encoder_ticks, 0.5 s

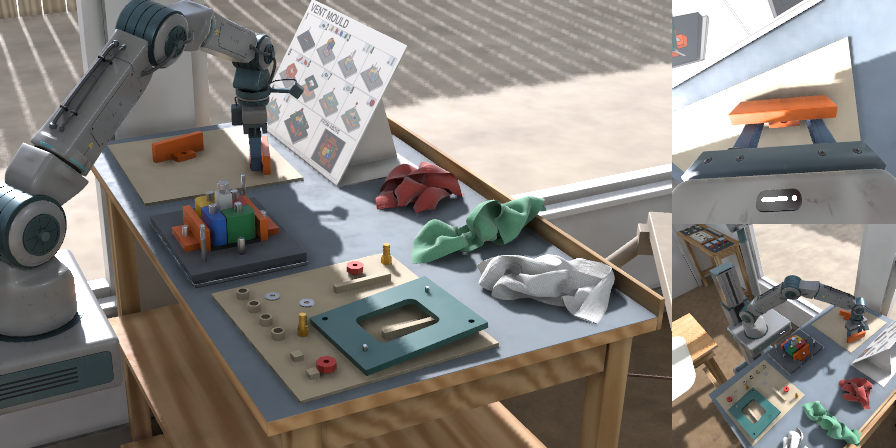R joints -25 47 16 71 -13 64 60, 581 352 869, 0 0 -100, -32 -95 0, 60. Torso joints 428. Base. Camera -124 -1539 1674, 38 82 -43, 91 -43 0
1761,2580,2227,2851,1905,2780,2735,60,428,0,0,2048

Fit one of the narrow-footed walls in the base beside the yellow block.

1762,2580,2227,2853,1906,2779,2735,33,428,0,0,2048
